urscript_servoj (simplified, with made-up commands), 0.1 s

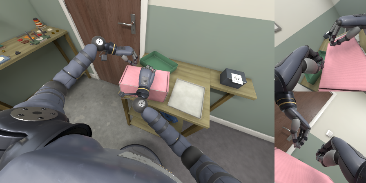R joints 25 -5 -65 95 -71 -59 75, 537 152 184, 89 15 -42, 42 7 91, 0, tips 15 41 123, 21 51 126, 4 49 125, -12 51 122, -28 53 109. L joints 36 51 -22 92 101 -63 -47, 575 245 176, 21 -37 -91, -45 79 -42, 0, tips 15 -43 124, 21 -54 126, 4 -50 126, -13 -51 122, -28 -53 110. Torso joints 663. Base. Camera 117 29 584, 53 23 -82, 39 -92 0
right: servoj([0.4377, -0.0812, -1.1391, 1.6557, -1.2427, -1.0354, 1.3085])
right: rq_move(255)
right: set_thumb([0.015, 0.041, 0.123])
right: set_index([0.021, 0.051, 0.126])
right: set_middle([0.004, 0.049, 0.125])
right: set_ring([-0.012, 0.051, 0.122])
right: set_little([-0.028, 0.053, 0.109])
left: servoj([0.6218, 0.8815, -0.3896, 1.6093, 1.7622, -1.0998, -0.8256])
left: rq_move(255)
left: set_thumb([0.015, -0.043, 0.124])
left: set_index([0.021, -0.054, 0.126])
left: set_middle([0.004, -0.050, 0.126])
left: set_ring([-0.013, -0.051, 0.122])
left: set_little([-0.028, -0.053, 0.110])
set_torso([0.663])
set_base([0.000, 0.000, 0.0000])

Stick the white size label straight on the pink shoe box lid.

right: servoj([0.4500, -0.0553, -1.1435, 1.6725, -1.2216, -1.0401, 1.3127])
right: set_thumb([0.016, 0.044, 0.123])
right: set_index([0.021, 0.048, 0.125])
left: set_thumb([0.015, -0.047, 0.123])
left: set_index([0.021, -0.051, 0.125])
left: set_middle([0.004, -0.049, 0.125])
set_base([0.000, 0.000, -0.0001])
